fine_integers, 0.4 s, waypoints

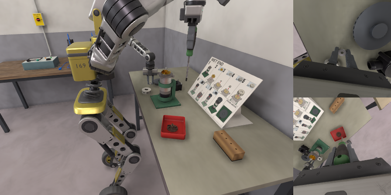R 374 -314 449, -1 0 -100, -50 -87 1, 32. L 342 283 39, 1 0 -100, 96 -28 1, 23. Base. Camera 118 -868 565, 14 86 -49, 98 -17 -2
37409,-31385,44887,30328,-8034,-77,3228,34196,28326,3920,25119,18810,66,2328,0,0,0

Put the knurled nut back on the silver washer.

37393,-31383,44916,30329,-8033,-71,2266,34494,26920,19765,25141,18813,52,0,-6,2,0
